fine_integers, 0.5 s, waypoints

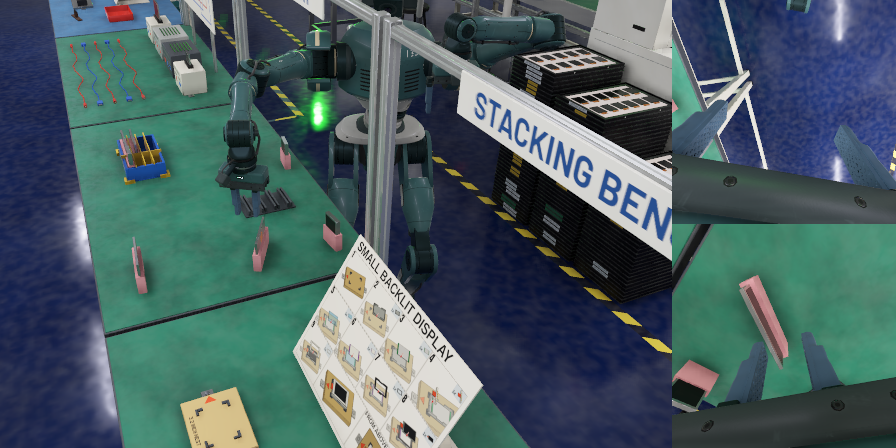R 607 -393 138, -2 1 -100, -23 -97 0, 36. L 395 132 312, 0 0 -100, 0 100 0, 110. Base. Camera 1918 -216 960, -83 3 -55, 3 100 0
60678,-39349,13809,-31166,3579,331,3629,39516,13241,31199,-18,31404,9,11000,0,0,0

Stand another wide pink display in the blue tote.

63197,-37125,11288,-31348,1347,282,3629,39523,13279,31188,-26,31412,-7,11000,53,24,4
